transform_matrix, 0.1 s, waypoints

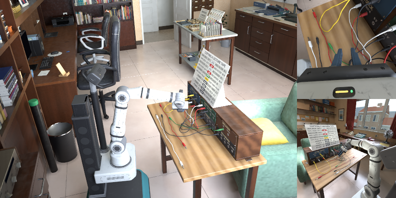R 536 99 868, 13 63 -77, 98 -19 1, 24. Camera 257 -1567 1862, 3 88 -47, 100 -7 -7
matrix: 0.141 0.981 0.133 0.536 0.753 -0.193 0.629 0.099 0.643 0.011 -0.766 0.868; gripper: 0.024

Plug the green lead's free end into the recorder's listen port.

matrix: 0.008 1.000 0.021 0.517 0.766 -0.020 0.643 0.122 0.643 0.011 -0.766 0.868
